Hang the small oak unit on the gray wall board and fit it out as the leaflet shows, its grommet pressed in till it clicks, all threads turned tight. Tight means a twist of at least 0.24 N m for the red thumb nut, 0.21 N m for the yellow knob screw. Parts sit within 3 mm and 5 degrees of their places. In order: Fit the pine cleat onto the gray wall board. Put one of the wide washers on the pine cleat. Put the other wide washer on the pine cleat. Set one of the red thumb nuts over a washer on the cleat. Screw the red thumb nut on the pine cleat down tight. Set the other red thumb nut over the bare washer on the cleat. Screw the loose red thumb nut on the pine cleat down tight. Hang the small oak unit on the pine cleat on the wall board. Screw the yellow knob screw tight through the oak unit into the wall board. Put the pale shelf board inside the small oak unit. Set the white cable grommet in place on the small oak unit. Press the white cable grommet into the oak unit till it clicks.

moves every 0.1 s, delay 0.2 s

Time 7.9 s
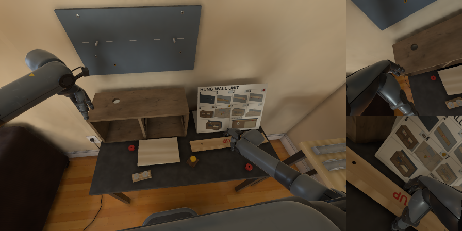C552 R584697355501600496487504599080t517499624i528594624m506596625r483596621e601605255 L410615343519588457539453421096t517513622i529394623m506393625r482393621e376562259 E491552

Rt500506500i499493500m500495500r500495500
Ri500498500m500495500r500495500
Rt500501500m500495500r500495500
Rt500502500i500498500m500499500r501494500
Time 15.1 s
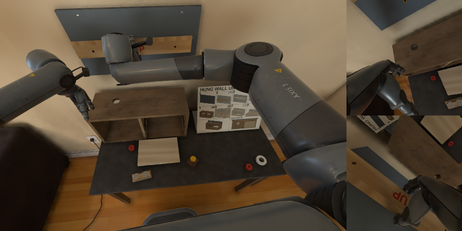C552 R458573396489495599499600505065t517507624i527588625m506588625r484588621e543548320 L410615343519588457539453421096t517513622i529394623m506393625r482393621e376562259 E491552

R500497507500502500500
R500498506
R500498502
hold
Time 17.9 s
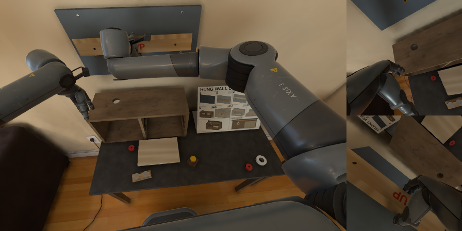C552 R458572399492496600501600504065t517507624i527588625m506588625r484588621e541547320 L410615343519588457539453421096t517513622i529394623m506393625r482393621e376562259 E491552

R500499506
R500499505
R499499503
hold
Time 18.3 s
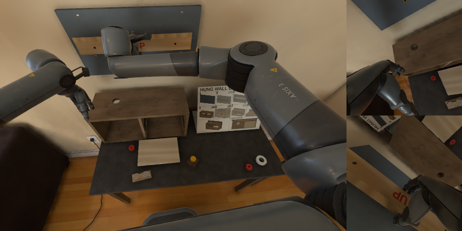C552 R458572401491496600501600504065t517507624i527588625m506588625r484588621e540547320 L410615343519588457539453421096t517513622i529394623m506393625r482393621e376562259 E491552

R500499499
hold
hold
hold
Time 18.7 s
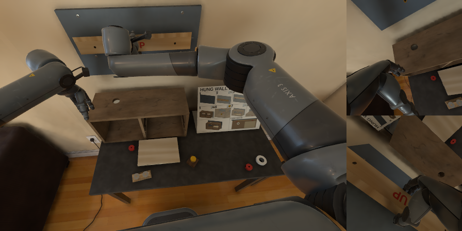C552 R458572402491496600501600504065t517507624i527588625m506588625r484588621e540547320 L410615343519588457539453421096t517513622i529394623m506393625r482393621e376562259 E491552

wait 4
R500499501
R500499503
R500499504
R500499504
R500499505
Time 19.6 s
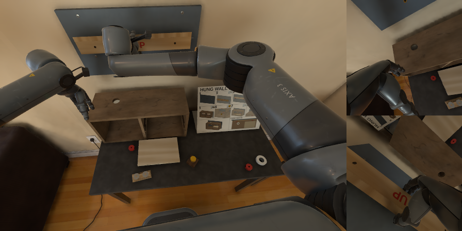C552 R458572403491496600501600504065t517507624i527588625m506588625r484588621e539548320 L410615343519588457539453421096t517513622i529394623m506393625r482393621e376562259 E491552

R499499504
R500499504
R500499504
R500499504
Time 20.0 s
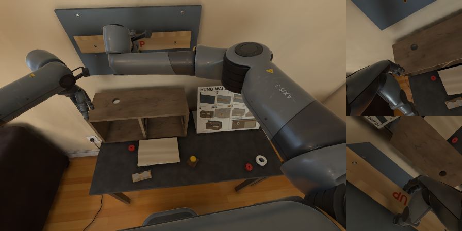C552 R458572405491496600501600504065t517507624i527588625m506588625r484588621e538548319 L410615343519588457539453421096t517513622i529394623m506393625r482393621e376562259 E491552

R499499504
R499499504
R500499504
R500499504
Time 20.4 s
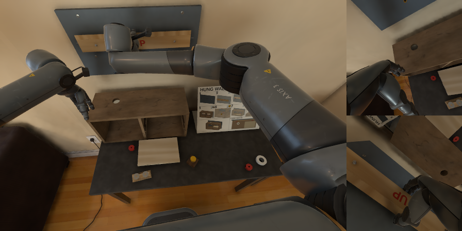C552 R457572407491496600500600504065t517507624i527588625m506588625r484588621e536548319 L410615343519588457539453421096t517513622i529394623m506393625r482393621e376562259 E491552

R500499504
hold
hold
hold
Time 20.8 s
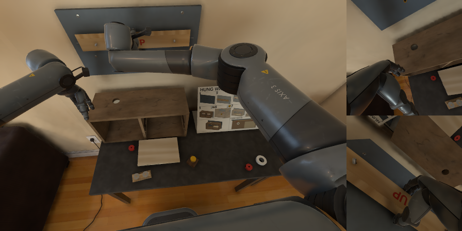C552 R457572409491496600501600504064t517507624i527588625m506588625r484588621e535548319 L410615343519588457539453421096t517513622i529394623m506393625r482393621e376562259 E491552

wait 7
Rt501522498i499486499m500493499r500497500
Rt500504500i500498500m500499500r500499500
Rt500499500i500501500m500501500r500501500
R500500500t500499500i500501500m500501500r500502500
Rt500498500i500501500m500502500r500502500
Rt500498500i500502500m500502500r500503500
Rt500492500i501507500m500507500r499507500
Rt500489500i501511500m500511500r499510500
R500500500i501507501m500508500r499507500
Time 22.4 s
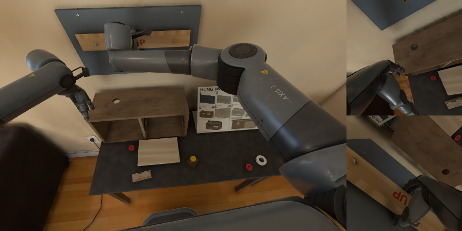C552 R457572409491496600501600504072t517503624i528592625m506592625r483592621e535548319 L410615343519588457539453421096t517513622i529394623m506393625r482393621e376562259 E491552

Rt500496500i500503500m500503500
R501500495i500499500
R502500484
R503500475i500503499
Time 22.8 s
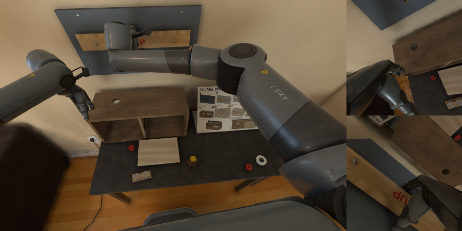C552 R457572409491496600501600504091t517493624i528600625m506600625r483600621e536548319 L410615343519588457539453421096t517513622i529394623m506393625r482393621e376562259 E491552

R504499472
R503499477
R501500488
hold
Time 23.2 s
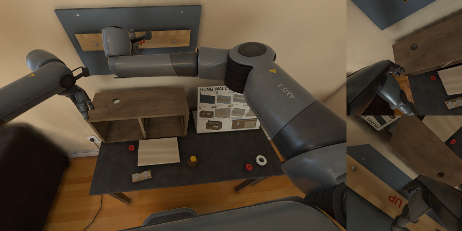C552 R458572399490496599501600504089t517493624i528597626m506600625r483600621e542548320 L410615343519588457539453421096t517513622i529394623m506393625r482393621e376562259 E491552

R500500500
hold
hold
Rt500499499i500505498m500488499r500496500
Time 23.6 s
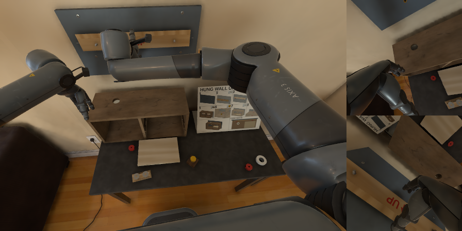C552 R459572397491496600501600504089t517493624i528598626m506600625r483600621e542548320 L410615343519588457539453421096t517513622i529394623m506393625r482393621e376562259 E491552

Rt500497499i501506498m500467489r502475497
Rt500495499i501507498m500450468r504450478
Rt500494499m500457455r504447454
Rm500477462r502466451
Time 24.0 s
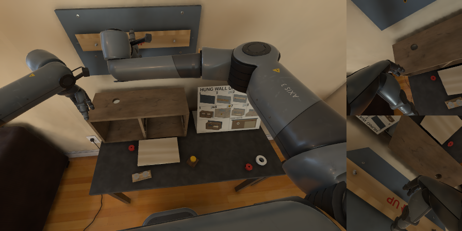C552 R459572397491496600501600504076t517491623i528600625m506567614r485574617e542548320 L410615343519588457539453421096t517513622i529394623m506393625r482393621e376562259 E491552

Rm500493479
hold
Rr500500496
Rr500500498
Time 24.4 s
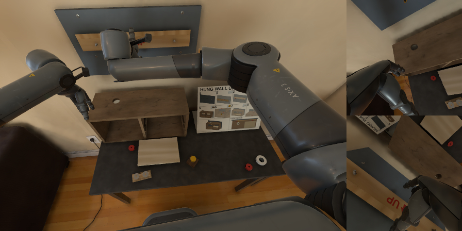C552 R459572397491496600501600504070t517487622i529605624m506544576r487540569e542548320 L410615343519588457539453421096t517513622i529394623m506393625r482393621e376562259 E491552

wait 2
R498513482498509507500t500510502i500497501e493505500 L499499500
R496525465496517515500t500515502i499491501 L497499501501499500500
R494530458495520518500t500517497i499488501 L496498502
R494529459495520518500t500513494i499488499 L496498501501499500500
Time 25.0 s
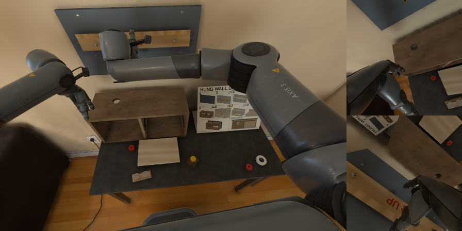C552 R458575392500498600494600502065t517491623i529603624m506544575r487540567e540550320 L410614343519588457539453421096t517513622i529394623m506393625r482393621e376562259 E491552

R495529460494520518500t500511487i499490494 L497498501500499500500
R496529462494521518500t500512487i499488488 L497499502500499500500
R496529463495520518500i499488485 L498499502501499500500
R496529464496520518500t500504495i499491489 L497498501501498500500
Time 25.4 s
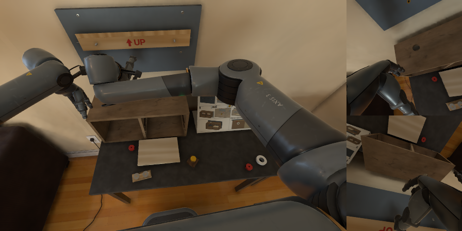C552 R457589374529510595466594500038t517510615i527587622m506544575r487540567e535561318 L408614344520589458540454421096t517513622i529394623m506393625r482393621e376562259 E491552

R497529465496520518500t500502498i500497495 L497498501
R498529467496520518500t500502499i500501500 L497498501
R498529470497519518500t500501500i500499500 L497499501501499500500
R498530471497519519500 L497498501
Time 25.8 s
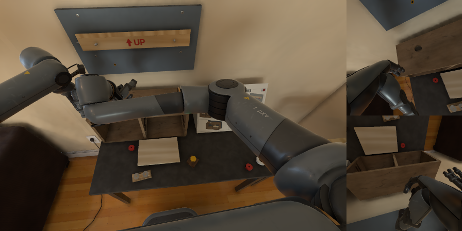C552 R456602358551527582443582508026t517517607i527576609m506544575r487540567e532573314 L407613345521589460542454421096t517513622i529394623m506393625r482393621e376561259 E491552

R499531472497519519500 L497498501500499500500
R500530473498519519500 L497498501500499500500
R500531474498520519500 L497499501501499500500
R500530475498519518500e506524486 L497499501501498501500
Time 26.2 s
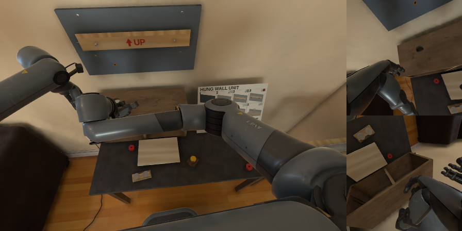C552 R456616345561547564426563524025t517518608i527575609m506544575r487540567e532585308 L406612346522589461543455422096t517513622i529394623m506393625r482393621e376561258 E491552

R501531476499519518500e508524485 L497498501
R503531478499520519500e510525482 L497498501500499500500
R504532478498520519500e511526480 L497498501501499500500
R504532479499520518500 L497498501501499500500
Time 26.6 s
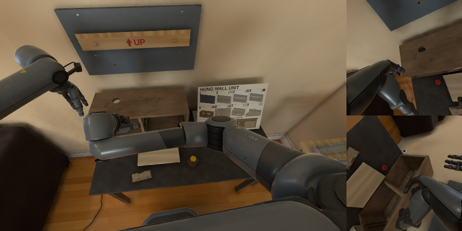C552 R456631334561566544422542546025t517518608i527575609m506544575r487540567e535596301 L404612346522590462545456422096t517513622i529394623m506393625r482393621e376561258 E491552

R504531480499520517500 L497499501
R505531481499520517500 L497498501500499500500
R506532482499520517500 L498498501501498500500
R507533483499521517500 L497498501
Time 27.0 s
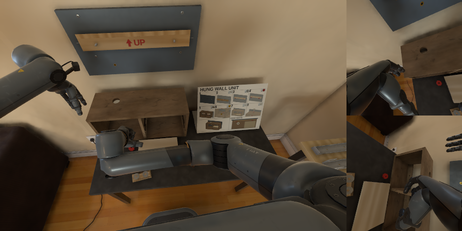C552 R457645324551583525431522569025t517518608i527575609m506544575r487540567e541607291 L403612347523590463546456423096t517513622i529394623m506393625r482393621e375561258 E491552

R508533483499521517500 L497498501
R508533483499521517500 L497498501500499500500
R508534483499521517500e515515475 L497499501
R508533483499521517500e514512475 L497499501501499500500
